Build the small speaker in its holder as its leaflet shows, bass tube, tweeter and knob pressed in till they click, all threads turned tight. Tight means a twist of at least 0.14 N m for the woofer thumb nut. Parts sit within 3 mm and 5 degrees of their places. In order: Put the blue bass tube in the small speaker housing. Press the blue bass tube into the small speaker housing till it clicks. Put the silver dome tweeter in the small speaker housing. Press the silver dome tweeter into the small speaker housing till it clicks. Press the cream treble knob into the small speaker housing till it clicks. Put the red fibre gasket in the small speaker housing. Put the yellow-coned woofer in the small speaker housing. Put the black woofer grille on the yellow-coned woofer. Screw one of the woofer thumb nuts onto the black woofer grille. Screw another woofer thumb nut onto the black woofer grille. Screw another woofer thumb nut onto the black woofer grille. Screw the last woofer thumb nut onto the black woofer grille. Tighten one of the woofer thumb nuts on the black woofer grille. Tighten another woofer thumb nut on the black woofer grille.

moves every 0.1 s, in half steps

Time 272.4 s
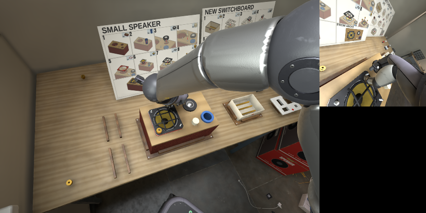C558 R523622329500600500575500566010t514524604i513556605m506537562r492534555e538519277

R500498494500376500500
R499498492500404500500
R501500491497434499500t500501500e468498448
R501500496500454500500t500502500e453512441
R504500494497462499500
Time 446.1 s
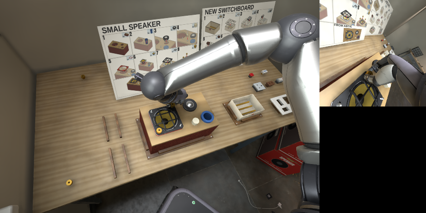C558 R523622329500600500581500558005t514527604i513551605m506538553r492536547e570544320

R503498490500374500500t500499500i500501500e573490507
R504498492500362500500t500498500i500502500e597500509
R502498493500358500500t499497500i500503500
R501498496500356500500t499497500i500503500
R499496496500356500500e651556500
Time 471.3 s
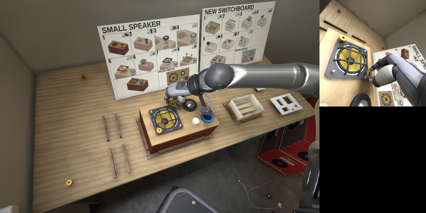C558 R523622329500600500405500530005t513526604i513550604m506537553r492536547e619571317

hold
hold
hold
R497496497500510500500
R497496497500520500500
R499496496500528500500
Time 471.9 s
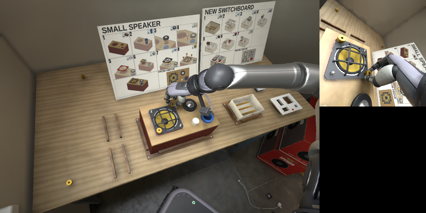C558 R523622329500600500406500535005t513526604i513549604m506537553r492536547e619570318

R499496496500532500500
R499496496500534500500
R497496497500532500500
R497496497500524500500
hold
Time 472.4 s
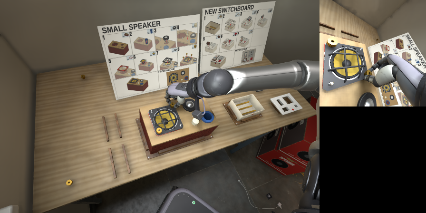C558 R523622329500600500416500554005t512526604i513549604m506537553r492536547e617567319

hold
hold
hold
R497496497500510500500
R497496497500520500500
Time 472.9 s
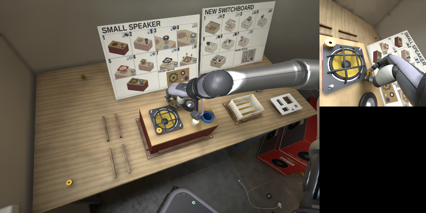C558 R523622329500600500418500558005t512526604i513550604m506537553r492536547e617566319

R497496497500528500500
R497496497502532499500
R499496496502534499500
R497496497500532500500
R497496497500524500500
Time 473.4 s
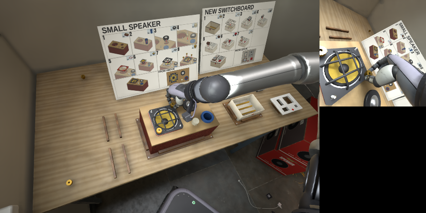C558 R523622329500600500433500574005t511526604i513550604m506537553r492536547e612560320

Rt510534481i506472484
hold
hold
hold
R499496496500508500500
R499496496500516500500
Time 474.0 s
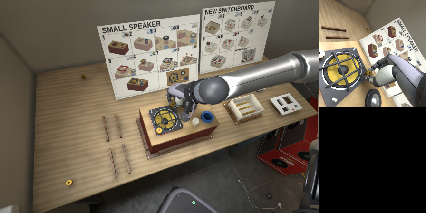C558 R523622329500600500436500577004t511527604i514550605m506537553r492536547e611558321

R499496496500522500500
R497496497502524499500t511534481
hold
hold
R497496497500504500500
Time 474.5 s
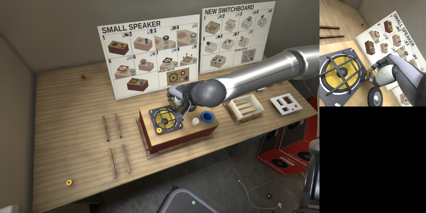C558 R523622329500600500446500584004t511527604i514550605m506537553r492536547e607554321

hold
hold
R499496496500512500500
R499496496500522500500t512534481e484492504
R497496497500530500500
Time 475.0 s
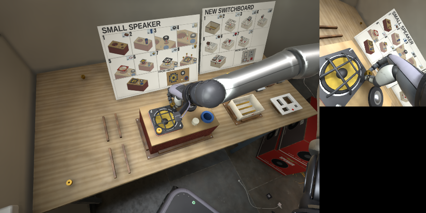C558 R523622329500600500451500587004t512527604i514550605m506537553r492536547e605554322

R497496497500532500500
R497496497500532500500
R497496497500532500500
R497496497500524500500
hold
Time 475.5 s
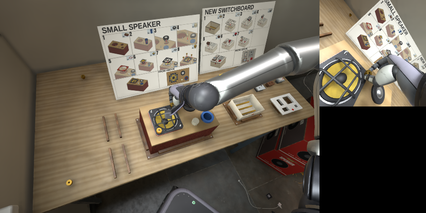C558 R523622329500600499470501595004t514527604i514550605m506537553r492536547e599550322

Rt510535480i507471483
hold
hold
R497496497500508500500
R497496497500516500500
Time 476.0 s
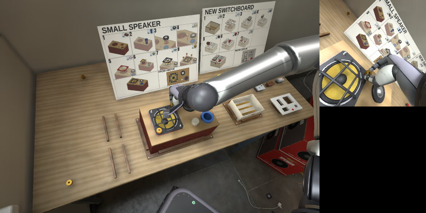C558 R523622329500600499473501596004t514527604i513550605m506537553r492536547e598549322

R497496497500522500500
R497496497502524499500
Rt509536479i507470483
hold
hold
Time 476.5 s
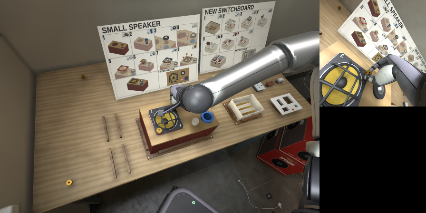C558 R523622328500600500485500599004t514527604i513550605m506537553r492536547e594547322

Rt509535480
R495496498500502500500
Rt509534481i507471484
hold
Rt509533482
R497496497500506500500
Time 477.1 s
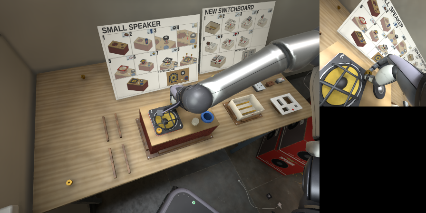C558 R523622328500600500486500599004t514527604i513550605m506537553r492536547e594547322

R497496497500512500500
R497496497500520500500i506472484
R497496497500524500500
R497496497500522500500
hold
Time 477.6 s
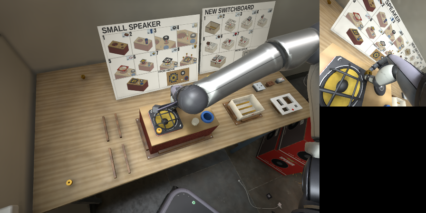C558 R523622328500600500498501600004t513527604i514551605m506537553r492536547e590546322

Ri507470483
hold
hold
R497496497500508500500
R497496497500516500500
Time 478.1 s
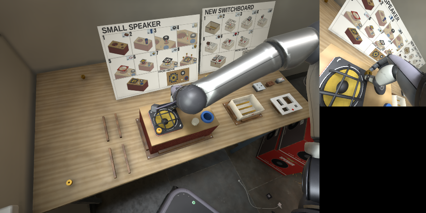C558 R523622328500600499501501600004t513527604i513551605m506537553r492536547e589546322

R497496497500522500500i507471484
R497496497500524500500
R497496497500518500500
hold
hold
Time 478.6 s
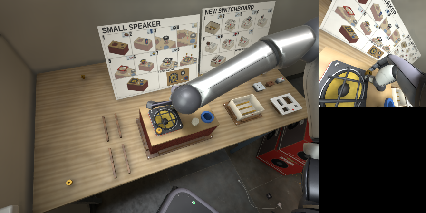C558 R523622328500600499513501599004t512527604i513551605m506537553r492536547e586545322

hold
R497496499502510499500
R497496499502518499500
R497496497500524500500
R497496497500524500500e484504502
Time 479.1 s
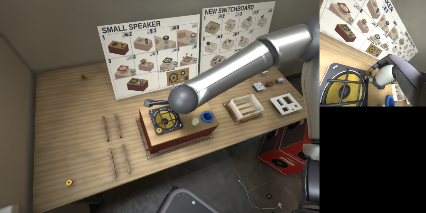C558 R523622328500600500521500598004t512527604i513551605m506537553r492536547e584544322

R497496497500518500500
hold
hold
hold
R499496498500510500500
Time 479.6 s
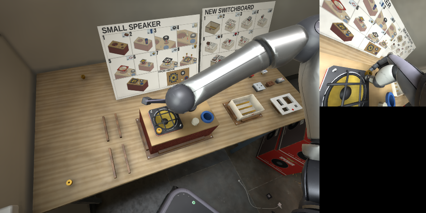C558 R523622328500600500527500596004t512527604i513551605m506537553r492536547e582545322

R499496498500516500500
R499496496500522500500
R497496497500524500500t512533482
R493496498501518502500
Rt510531483i507472485
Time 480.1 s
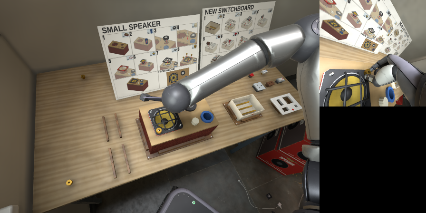C558 R524622328500600499539501592003t514528604i513551605m506537553r492536547e580544322

R494496500
Rt510530483i506472485
hold
Rt510530484
R492496501500506500500
R490496502500512500500
R490498502500520500500
R490498502500524500500
